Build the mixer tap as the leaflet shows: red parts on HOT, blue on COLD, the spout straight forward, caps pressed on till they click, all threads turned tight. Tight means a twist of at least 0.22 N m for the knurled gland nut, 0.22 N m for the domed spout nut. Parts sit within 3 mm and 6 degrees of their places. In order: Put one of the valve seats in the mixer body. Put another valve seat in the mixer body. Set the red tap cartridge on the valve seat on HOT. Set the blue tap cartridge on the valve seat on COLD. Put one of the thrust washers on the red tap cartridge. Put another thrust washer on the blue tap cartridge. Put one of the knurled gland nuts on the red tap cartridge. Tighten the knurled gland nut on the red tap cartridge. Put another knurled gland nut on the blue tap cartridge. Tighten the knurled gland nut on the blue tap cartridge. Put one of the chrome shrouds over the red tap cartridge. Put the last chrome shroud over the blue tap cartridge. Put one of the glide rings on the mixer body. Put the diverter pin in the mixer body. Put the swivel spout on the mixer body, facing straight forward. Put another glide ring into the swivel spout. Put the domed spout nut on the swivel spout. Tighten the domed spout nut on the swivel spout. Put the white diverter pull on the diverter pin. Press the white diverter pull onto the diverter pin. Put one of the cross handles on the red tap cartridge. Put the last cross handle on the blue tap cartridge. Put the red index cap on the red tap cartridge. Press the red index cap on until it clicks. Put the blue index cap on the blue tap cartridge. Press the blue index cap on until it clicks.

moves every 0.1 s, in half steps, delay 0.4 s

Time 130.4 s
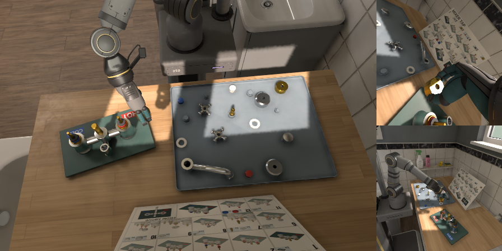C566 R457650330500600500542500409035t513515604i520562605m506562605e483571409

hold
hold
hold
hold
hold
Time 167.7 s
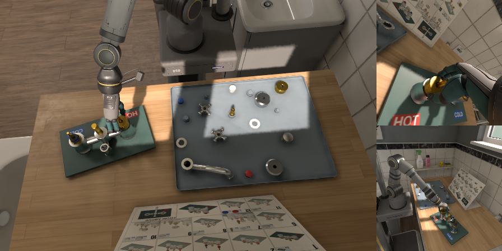C566 R442667331500600500478500402035t513517605i520564605m505563605e480572407

R497500495502522500500t504539483i498482495m499484494
R499500496502530500500
R497500495500532500500t504538484
R497500495500532500500m500484495
R497500495500532502500
R497500495502532502500
R497500495502534502500
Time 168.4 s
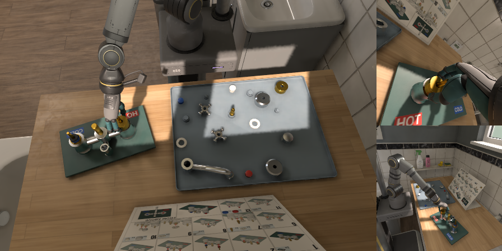C566 R442667331500600500465501406033t513518605i521564605m505562605e483571407

R497500495502534500500
R497500495500534500500
R495500495500534502500
R495500495502534502500
R495500495502534502500
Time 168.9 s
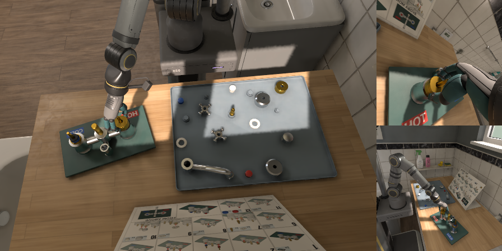C566 R442667331501600500442501418033t512517605i521563605m505562605e489571405

R495500495502534502500
R495500495502534502500
R495500495502534502500
R495500495502534502500e548520468
R495500495502534502500t507538483i497483496
